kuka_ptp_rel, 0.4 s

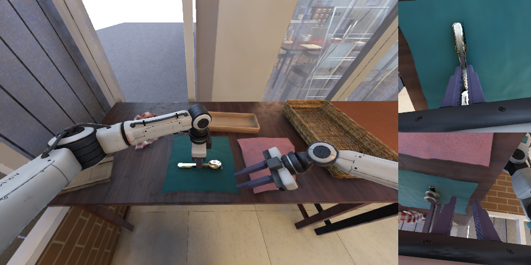R joints 62 71 -87 112 121 -44 -73, 378 -150 56, 1 75 -66, -100 2 0, 34. L joints 72 9 -84 79 72 -90 -22, 469 0 25, -1 0 -100, 100 -1 -1, 10. Torso joints 360. Base. Head 0 45. Camera 152 0 532, 71 0 -70, 0 -100 0

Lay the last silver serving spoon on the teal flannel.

L: PTP_REL {A1 -0.01, A2 -0.03, A3 -0.03, A4 -0.05, A5 -0.02, A6 0.01, A7 -0.03}
L: GRIP(22.4)
